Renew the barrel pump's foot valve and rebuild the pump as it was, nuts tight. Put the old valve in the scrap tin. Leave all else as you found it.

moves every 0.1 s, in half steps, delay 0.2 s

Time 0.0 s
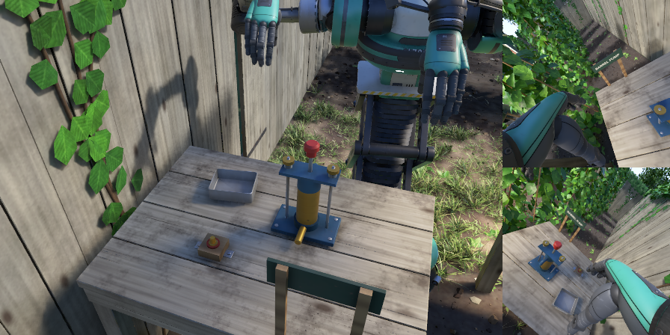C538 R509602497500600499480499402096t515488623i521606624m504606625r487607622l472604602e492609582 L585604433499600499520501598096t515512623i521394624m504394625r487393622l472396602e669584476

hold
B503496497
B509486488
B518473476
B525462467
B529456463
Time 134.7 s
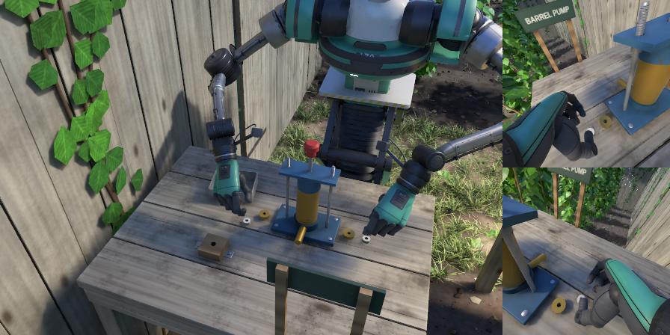C538 R491693449537592492478500402017t517523607i517568608m506543574r490540566l478539560e473643561 L569693431467593518548500588017t517477606i517433608m506457574r490460566l479461560e675628470

R500510500t500502500i500500499m500500501r500500501l501500500 L500510500t500500501i500501500m500500501r500500501l500501500
Rt500503500i500498499m500501500r501500500 Lt501496499i501503499m500500499r500500499l500500499
Ri499502500m500500501r500500501 L500500500t500500501i499497501m500500501r500500501l500500501
Ri500501501
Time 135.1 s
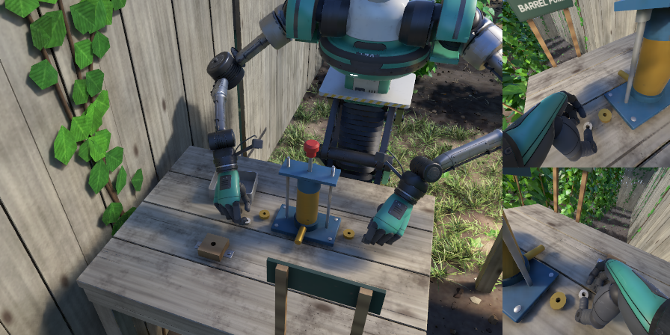C538 R491700449537593491478500402014t517526606i518566607m506543574r490540566l479539559e475646561 L569700431467593518547500588013t517474606i518435607m506457574r490460566l479461559e674631471

Lt500501501i499497501
Li500499500
hold
hold
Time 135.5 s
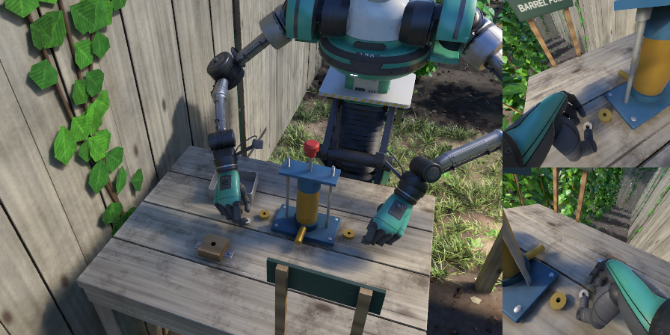C538 R491700449537593491478500402013t517527606i517567608m506543575r490540566l479539560e475646561 L569700431467593518547500588013t517473607i517433608m506457574r490460566l478461560e674631471

R499516502 L500516500
R501530503 L500530500500502500500e492506497
R502532501 L500532500
R500524500 L500522500
R500512500
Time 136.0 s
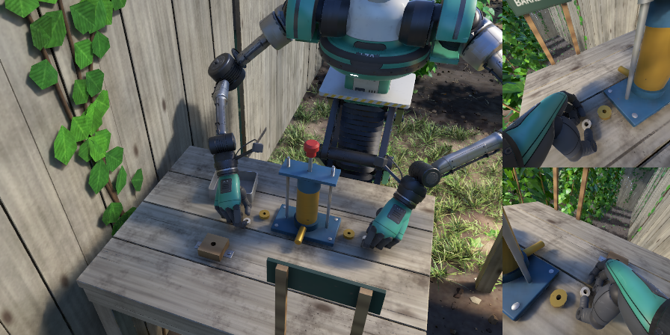C538 R491704449537593491478500402013t517527606i517567608m506543575r490540566l479539560e476647561 L569704431467593518548500588013t517473607i517433608m506457574r490460566l478461560e673632471

hold
hold
Rt500502501i500497500 L500502500t500497500i500502500
Rt500504501i500495500 Lt500495500i500505500
hold
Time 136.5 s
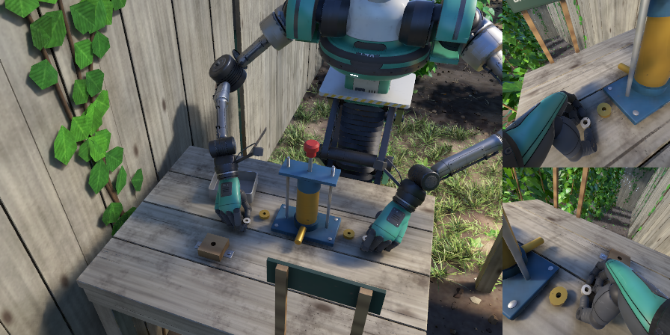C538 R491706449537593491478499403012t517528606i518567608m506543575r490540566l479539560e476648560 L569706431467593518548500588013t517473606i517433607m506457574r490460566l478461560e672633471

Rt500504500i500495500 Li501505500
Ri501495500 Li501505500
Rt500499499i500498499 Lt500502499i500501499
Rt500501499i501497498m500500498r500500498l500501498 Lt500499498i500502498m500500498r500499498l501500498
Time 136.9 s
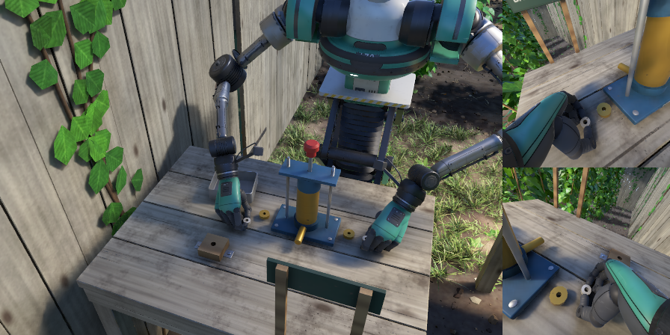C538 R491706449537593491478500403007t518530607i518563608m506543574r490540566l479539560e476648560 L569706431467593518548500588007t518469607i518437608m506457574r490460566l478461560e672633471

Rt500504498i501495497m500500497r500500497l500500497 Lt500496498i500504498m500500497r500500497
Rt500505498m500500497r500500497l501500497 Lm500500497r500500497l501500497
Rt500506498i501494498m500500497r500500497l501500497 Lm500500497r500500497
Rm500500497r500500497 Lm500500497r500500497l501500497
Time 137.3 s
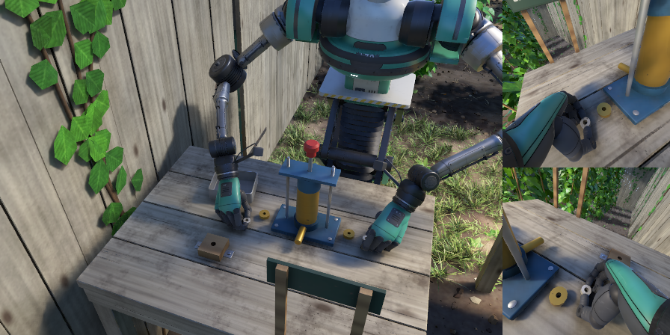C538 R491706449537593491478500403006t518531606i518561607m506543573r490540565l479539558e476648560 L569706431467593518548500588006t518469605i518439607m506457572r490460565l479461558e672633471

Rm500500497r500500497l500500498 Lt500496498i501505498m500500497r500500497
Ri501493497m500500497r500500497l500500498 Lt500495498i501506498m500500497r500500497l500500498
R500498500 L500498500m500500497r500499497l500500498
R500482500m500500497r500501497l500501498e491488499 L500482500m500500497l500500498
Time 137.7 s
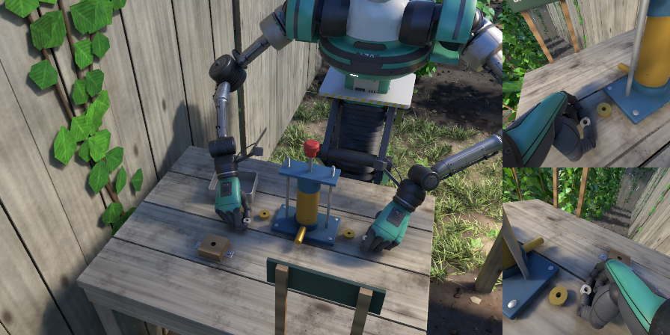C538 R491706449537593491478499403006t518531606i518561608m506543568r490540560l479539555e476648560 L569706431467593518548500588006t518468606i518438607m506457568r490460561l479461555e672633471

R503458499t500504498i501494498m500500497l500501498 L498460499t500497498i501505498m500500497r500499498l500499498
R506428502t500502499i501496499 L494430501t500499499i500503499m500499498
R512410503m500501499r499502500l500501500 L488408504m500499500r500498499l500499500
R520400506i500496498m500501501 L481400507r500499500
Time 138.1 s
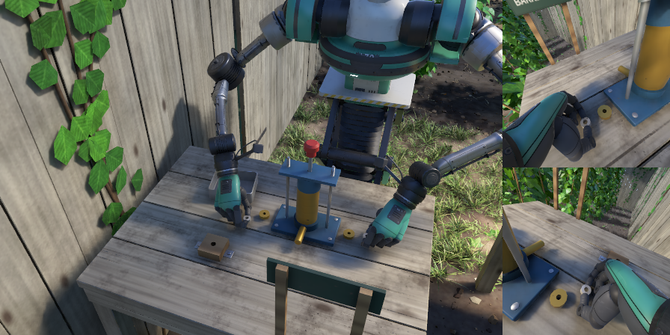C538 R491702449537593491478500402006t518531606i518561608m506543565r490540558l479540552e475646561 L569702430467593518548500588006t518468606i518439608m506457565r490459558l479461553e673631471

R528400509 L475400510m500500502r500499501
R532398509t500503498i501495497m500501500 L473398509
R535398508t500504498i501494497m500501499r500501499l500500499 L470398509t500498499i501504498
R537400509503498499500m500501498 L469398511i501505498m500500499r499500499l500499499
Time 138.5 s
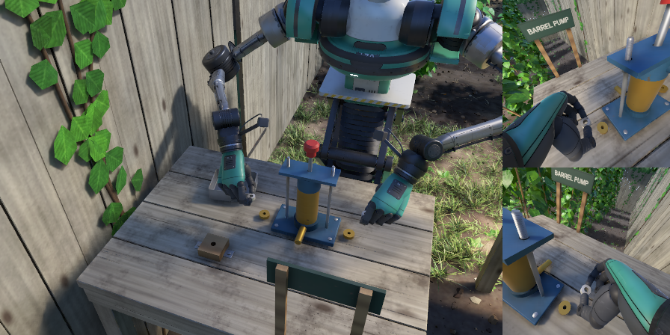C538 R495682450536593491478499403006t518531606i518561608m506544565r490542558l478541552e471640562 L565681432467593518548500588006t518468606i518438608m506456565r490458558l479460553e674624469

R537402509t499505498i501493497l500501499 L466400512i501504498m500499498
R544406505r500500499 L460408514t500499499e466466475
R555420500m500500499 L452420519i500503498
R558452492500500500500t500505497 L446454520m500501501r500500501l501500501
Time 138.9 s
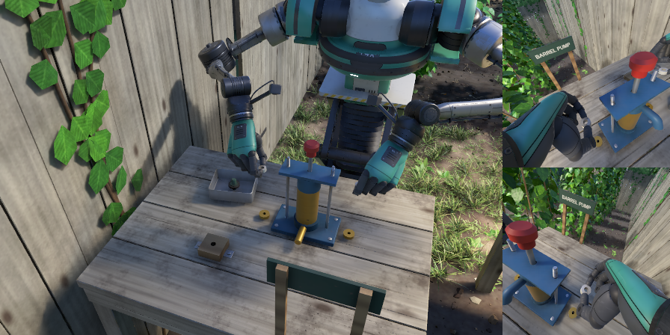C538 R503660452536593492478500402006t518531606i518561608m506545564r490543557l478541551e468635560 L559659434467593518548500588006t518468606i518439608m506455565r490458558l478459552e671618465

R556486486 L446486520m500501502
R543502485t500504498i501494497 L457502515498500499500t499500500l501501502
R525504490t500502499i501496498 L476504508r500500501
R512502496t499501499m500499502r500500501l501499501 L490502505m500500501
